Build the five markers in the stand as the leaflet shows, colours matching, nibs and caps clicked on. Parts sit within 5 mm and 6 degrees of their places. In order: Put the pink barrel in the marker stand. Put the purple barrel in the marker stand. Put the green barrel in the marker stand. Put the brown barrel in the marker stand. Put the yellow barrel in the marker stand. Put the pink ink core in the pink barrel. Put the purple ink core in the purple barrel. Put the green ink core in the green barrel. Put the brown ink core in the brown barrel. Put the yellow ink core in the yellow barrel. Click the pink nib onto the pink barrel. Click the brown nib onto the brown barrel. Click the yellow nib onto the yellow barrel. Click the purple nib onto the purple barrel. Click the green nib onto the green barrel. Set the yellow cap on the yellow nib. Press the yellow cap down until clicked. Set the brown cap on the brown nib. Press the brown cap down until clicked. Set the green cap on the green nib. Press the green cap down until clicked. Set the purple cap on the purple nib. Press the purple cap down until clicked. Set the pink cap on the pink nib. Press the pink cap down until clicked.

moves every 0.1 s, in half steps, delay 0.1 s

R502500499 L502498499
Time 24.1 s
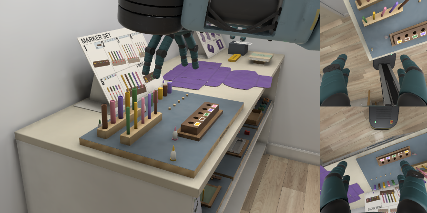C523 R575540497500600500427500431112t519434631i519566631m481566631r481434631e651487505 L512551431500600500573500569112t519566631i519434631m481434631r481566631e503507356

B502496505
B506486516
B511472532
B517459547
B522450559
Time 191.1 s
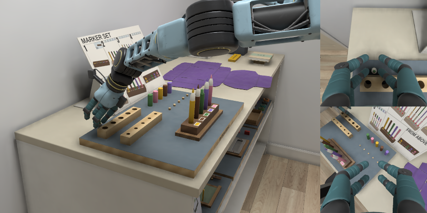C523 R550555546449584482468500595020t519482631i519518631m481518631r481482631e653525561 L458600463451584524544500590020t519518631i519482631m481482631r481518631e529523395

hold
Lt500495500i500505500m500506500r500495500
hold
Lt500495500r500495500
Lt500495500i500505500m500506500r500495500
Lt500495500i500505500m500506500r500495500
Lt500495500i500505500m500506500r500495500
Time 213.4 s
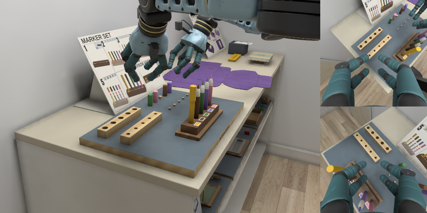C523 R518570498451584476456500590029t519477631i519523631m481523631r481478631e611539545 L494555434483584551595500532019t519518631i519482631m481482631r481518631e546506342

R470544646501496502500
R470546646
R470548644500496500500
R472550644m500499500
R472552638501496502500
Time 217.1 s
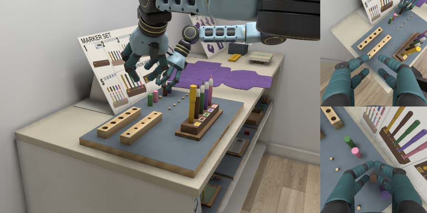C523 R508598545452584474452500588000t519494631i519507631m481515631r481482631e609542541 L494555434483584551595500532019t519518631i519482631m481482631r481518631e546506342

R505476495t500502498i500496497m500493498r500506498e503488510
R508452483t500502499i500497498e511482520
R520430458
R531418428
R543416402
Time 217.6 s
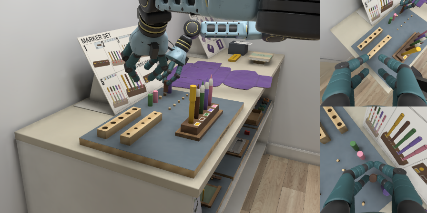C523 R510589541452584475452499588000t519494630i519507630m481514631r481483631e613540545 L494555434483584551595500532019t519518631i519482631m481482631r481518631e546506342

R549416386
R551420379
R552424375
R551426373
R553428370
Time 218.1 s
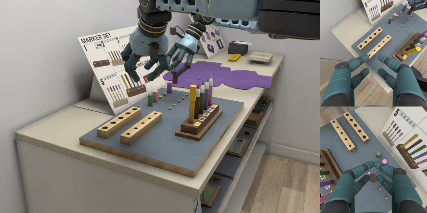C523 R519573516452584475453499588000t519494630i519507630m481514631r481483631e619538550 L494555434483584551595500532019t519518631i519482631m481482631r481518631e546506342

R555430370
R555432370e478486493
R554434368
R554438368
R551444373
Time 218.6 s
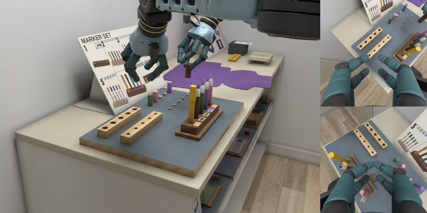C523 R528562493452584475453499588000t519494630i519507630m481514631r481483631e615536549 L494555434483584551595500532019t519518631i519482631m481482631r481518631e546506342

R549454380
R542472400
R534490423
R522506451
R512512476
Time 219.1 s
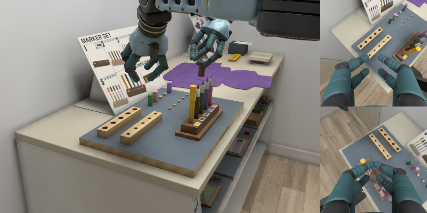C523 R535557474452584475452500588000t519494630i519507630m481514631r481483631e608536543 L494555434483584551595500532019t519518631i519482631m481482631r481518631e546506342

R508512490
hold
R504504501
R502502501
hold
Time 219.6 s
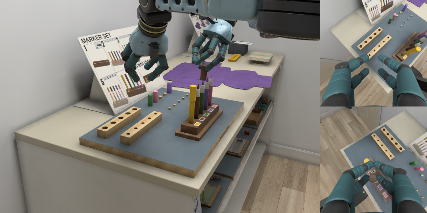C523 R535558473452584474452500588000t519494630i519507630m481514631r481483631e608537543 L494555434483584551595500532019t519518631i519482631m481482631r481518631e546506342

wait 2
R493502496
R481506492
R479510489
R483516492
R491522496
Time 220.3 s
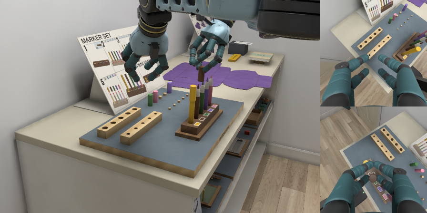C523 R532560472452584474452500588000t519494630i519507630m481514631r481483631e606538541 L494555434483584551595500532019t519518631i519482631m481482631r481518631e546506342

R498528499
R500530500
R502532501
R504534501
R504534501e509508502
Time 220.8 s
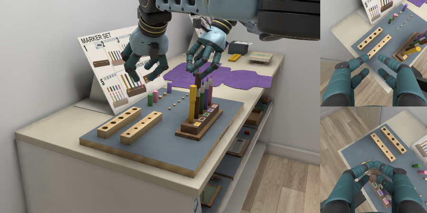C523 R531565472452584474452500588000t519494630i519507630m481514631r481483631e607540541 L494555434483584551595500532019t519518631i519482631m481482631r481518631e546506342

R502528501
R502522501
hold
hold
hold
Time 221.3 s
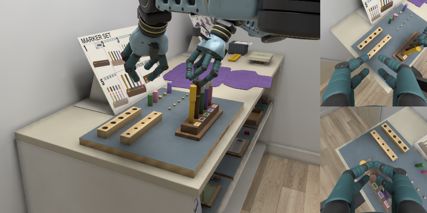C523 R531570472452584474452500588000t519494630i519507630m481514631r481483631e608541541 L494555434483584551595500532019t519518631i519482631m481482631r481518631e546506342

hold
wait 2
Rt500500499i500498499m500495498
Rt500494500i500504500m500500499r500501499
Rt500488501i500511501m500505500r500498500
Rt500487501i500513501m500506500r500497500
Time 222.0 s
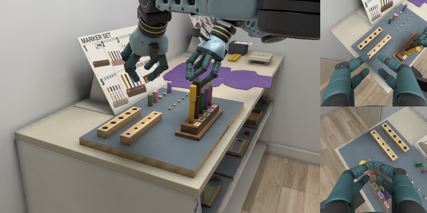C523 R531570472452584474452500588002t519491630i519508630m481515631r481483631e608541541 L494555434483584551595500532019t519518631i519482631m481482631r481518631e546506342

Rm500506500r500497501
Rr500498500
Rm500501500
hold
R502494501
R502484501
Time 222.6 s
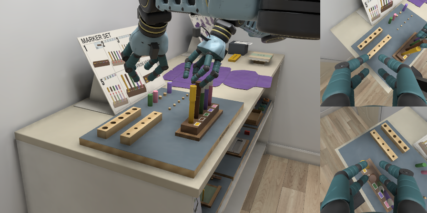C523 R531570472452584474452500588025t519479631i519520631m481521631r481480631e608541541 L494555434483584551595500532019t519518631i519482631m481482631r481518631e546506342

R502474499
R504468499
R504472499
R504480501
hold
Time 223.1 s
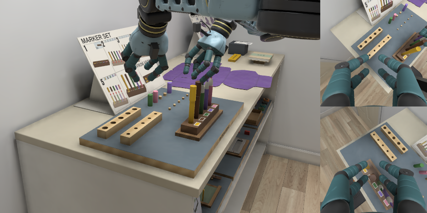C523 R531565472452584474452500588025t519479631i519520631m481520631r481480631e607540541 L494555434483584551595500532019t519518631i519482631m481482631r481518631e546506342

hold
hold
hold
Rt500505500i500494500m500494500r500505500
hold
Rt500505500i500494500
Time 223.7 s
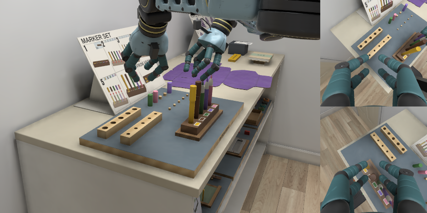C523 R531565472452584474452500588021t519482631i519518631m481518631r481481631e607539541 L494555434483584551595500532019t519518631i519482631m481482631r481518631e546506342

Rt500505500i500494500m500494500r500505500
Rt500505500i500494500m500494500r500505500
Rt500505500i500494500m500494500r500505500
Rt500505500i500494500m500494500r500505500
Rt500505500i500494500m500494500r500505500
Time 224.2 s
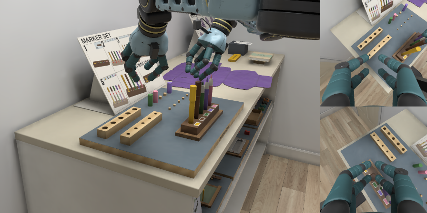C523 R531565472452584474452500588005t519489631i519510631m481510631r481488631e607539541 L494555434483584551595500532019t519518631i519482631m481482631r481518631e546506342

Rt500505500m500495500r500505500
Rt500505500r500505500
Rt500504499i500494498m500495498r500504499
R504504499t500505498i500492497m500493497r500506498
R505508497t500504498i500493497m500494497r500505498
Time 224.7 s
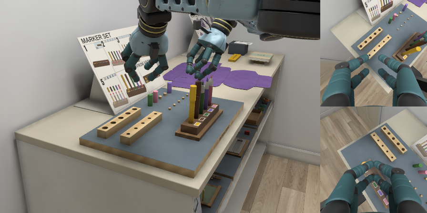C523 R531565472452584474452500588000t519494632i519506632m481505632r481493632e607539541 L494555434483584551595500532019t519518631i519482631m481482631r481518631e546506342

R503512497i500493497
R503514497t500504498m500494498r500506498
R502516499
R502518499
R502520501m500494497r500506497
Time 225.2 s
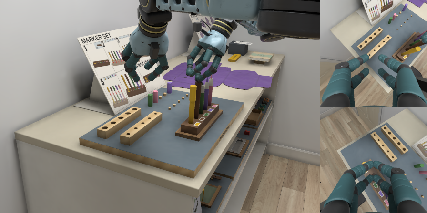C523 R532567471452584474452500588000t519494631i519506632m481505631r481493632e607540540 L495555434482584551595500532019t519518631i519482631m481482631r481518631e546506342

R501522502t500503498
Ri500494496r500505497
Ri500494497m500495498
R501520502i500495497
hold
Rt500503499
hold
R501516502t500502499i500495498m500496499r500506499
R501504502t500498500i500501499m500502500r500501500
R499492504t500489500i500511500m500512501r500492501
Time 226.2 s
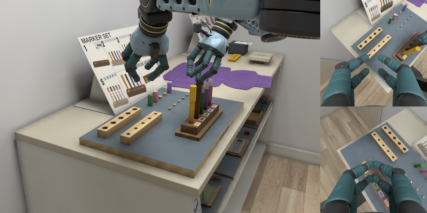C523 R532567471452584474452500588000t519492631i519507631m481505630r481492630e607540540 L495555434483584551595500532019t519518631i519482631m481482631r481518631e546506342

R488482516t500484500i500517500m500518501r500486501
R474478534t500486500i500516500m500519501r500484501
R454488560i500510500m500512500r500488500
R437508583m500505500r500495500
R423530599i500501500m500501500r500499500e504492509
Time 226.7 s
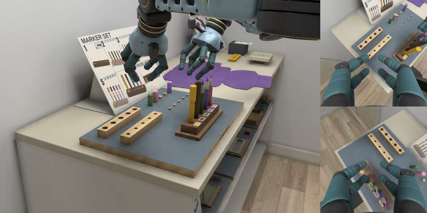C523 R524566480453584474452500588031t519477631i519523631m481523631r481476631e607539541 L495555434482584551595500532019t519518631i519482631m481482631r481518631e546506342

R414544607t500501500
R413552610t500501500m500499500r500501500
R413556612
R415560611t500501500i500499500r500501500
R417566609
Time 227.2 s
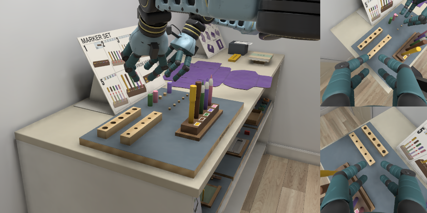C523 R509575499453584474452501588030t519478631i519523631m481523631r481477631e606539540 L494555434483584551595500532019t519518631i519482631m481482631r481518631e546506342

R423568601
R429570591
R445566572
R460560554
R480546532
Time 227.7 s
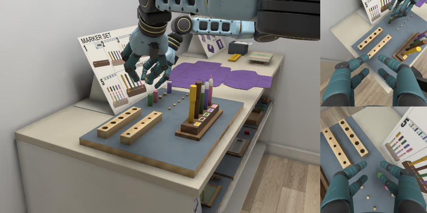C523 R496588515453584473452501588028t519478631i519522631m481522631r481478631e599539532 L494555434483584551595500532019t519518631i519482631m481482631r481518631e546506342

R492530517
R500518506
hold
hold
hold
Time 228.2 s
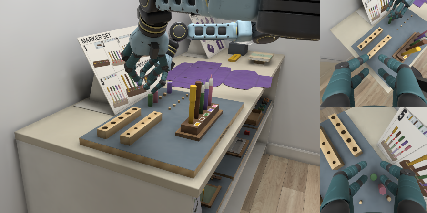C523 R494592517452584474452500588028t519478631i519522631m481522631r481478631e597540530 L494555434483584551595500532019t519518631i519482631m481482631r481518631e546506342

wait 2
R504510501
R504522501
R504532499
R504532499
R504524499
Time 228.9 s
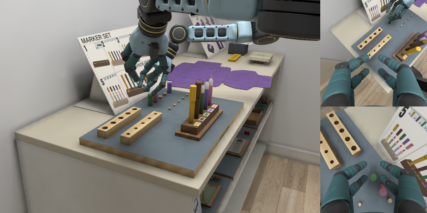C523 R494595517452584474452500588028t519478631i519522631m481522631r481478631e597541529 L494555434483584551595500532019t519518631i519482631m481482631r481518631e546506342

hold
hold
hold
hold
Rt500505500i500495500m500496500r500505500
hold
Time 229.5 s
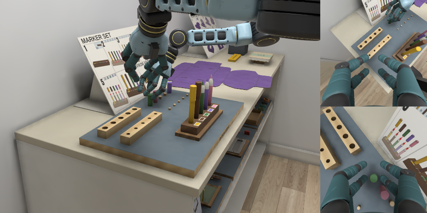C523 R494598517452584474452500588028t519478631i519522631m481522631r481478631e597541528 L494555434483584551595500532019t519518631i519482631m481482631r481518631e546506342

Rt500505500i500495500m500496500r500505500
Rt500505500i500495500m500496500r500505500
Rt500505500i500495500m500496500r500505500
Rt500505500i500495500m500496500r500505500
Rt500505500i500495500m500501500r500499500
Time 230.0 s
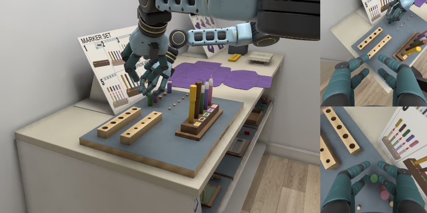C523 R494598517452584474452500588012t519487631i519515631m481517631r481485631e597541528 L494555434483584551595500532019t519518631i519482631m481482631r481518631e546506342

Rt500505500i500495500m500501500r500499500
Rt500505500i500495500
Rt500505500i500495500
Rt500504500i500495500
Rt500501499i500498499m500497499r500503499
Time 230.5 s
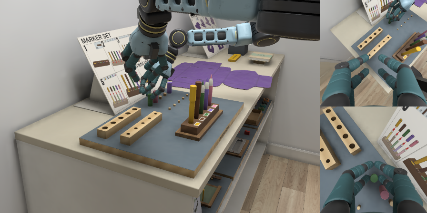C523 R494598517452584474452500588000t519494631i519508631m481518631r481484631e597541528 L494555434483584551595500532019t519518631i519482631m481482631r481518631e546506342

R504494501t500505497i500492496m500490497r500511496
R508476498t500502500i500496500m500495500r500506500
R513452495t500502499i500496499m500497499r500503499e509486525
R532430479t500503499i500495498m500496498r500504498e526488545
R552414463e540486560
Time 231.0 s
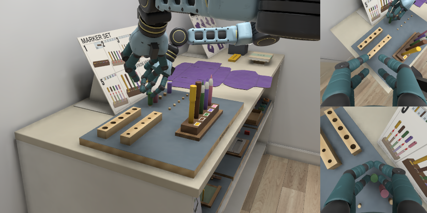C523 R495592516452584474452499588000t519494631i519507632m481517631r481485631e599540532 L494555434483584551595500532019t519518631i519482631m481482631r481518631e546506342

R573410448
R588408440
R594410434r500504499
R598414431
R599416429
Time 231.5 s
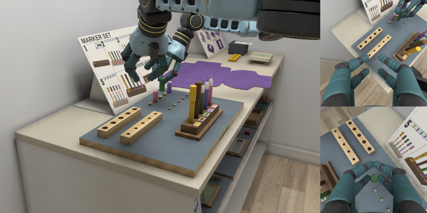C523 R508577506451584475453499588000t519494631i519507631m481517631r481486631e609539543 L495555434483584551595500532019t519518631i519482631m481482631r481518631e546506342

R601418428
R603420427t500503499e526480528
R603424427i500496498e519478524
R599432429t500502499
R594444432
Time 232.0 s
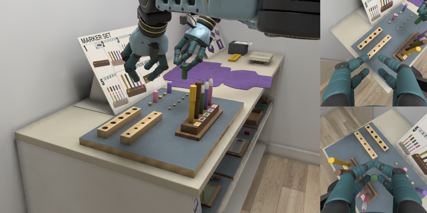C523 R528561491451584475453499588000t519494631i519507631m481517630r481485631e615535549 L494555434483584551595500532019t519518631i519482631m481482631r481518631e546506342

R578464444
R563486457
R540502473
R523512486
R511512493
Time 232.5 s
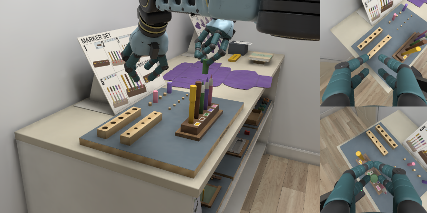C523 R539557483452584475452499588000t519494631i519507631m481517630r481485631e616535549 L494555434483584551595500532019t519518631i519482631m481482631r481518631e546506342

R504510499
hold
hold
hold
hold
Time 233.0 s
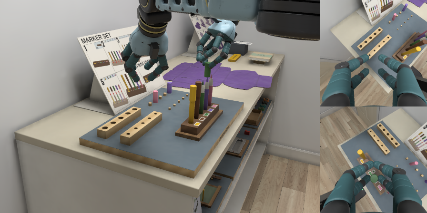C523 R540559482452584474452500588000t519494631i519507631m481517630r481485631e616536549 L494555434483584551595500532019t519518631i519482631m481482631r481518631e546506342

R494502493
R484506486
R481512484i500497498
R484516486t500502499
R492522492
R499528496
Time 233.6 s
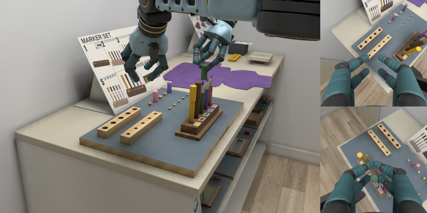C523 R536561480452584474452500588000t519494631i519507631m481517630r481485631e613537547 L494555434483584551595500532019t519518631i519482631m481482631r481518631e546506342

R502532501
R502534501
R502534501
R502532501
R504528501
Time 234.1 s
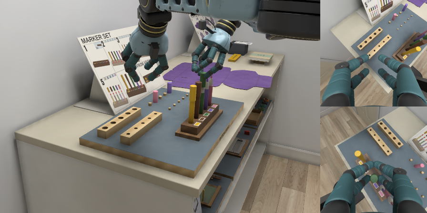C523 R536567480452584474452500588000t519494631i519507630m481517630r481485631e615540547 L494555434483584551595500532019t519518631i519482631m481482631r481518631e546506342

R502522501
hold
hold
hold
hold
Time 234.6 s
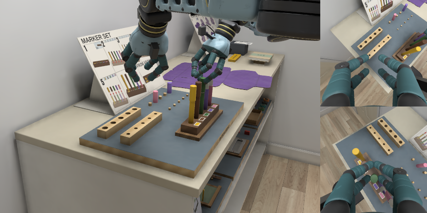C523 R536570480452584474452500588000t519494631i519507630m481517630r481485631e616541547 L494555434483584551595500532019t519518631i519482631m481482631r481518631e546506342

hold
Rt500500499i500498499m500496499r500503499
Rt500493500i500505500m500499500r500500499
Rt500486500i500512500m500503500r500495500
Rt500486501i500514501m500504501r500494501
Rr500495501
Rr500497500
Ri500502500m500501500
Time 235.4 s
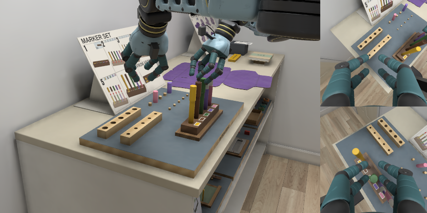C523 R536570480452584474452500588025t519479631i519520631m481520631r481480631e616541547 L494555434483584551595500532019t519518631i519482631m481482631r481518631e546506342

hold
R504494499t500501500
R504482499i500499500
R504472499
R502468501
R502472501e493484504
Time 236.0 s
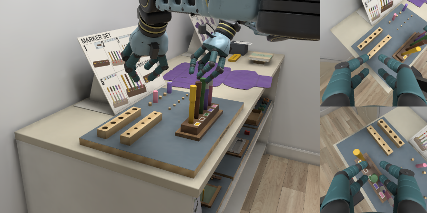C523 R536568480452584474452500588025t519480631i519521631m481521631r481479631e615540547 L494555434483584551595500532019t519518631i519482631m481482631r481518631e546506342

hold
hold
hold
hold
hold
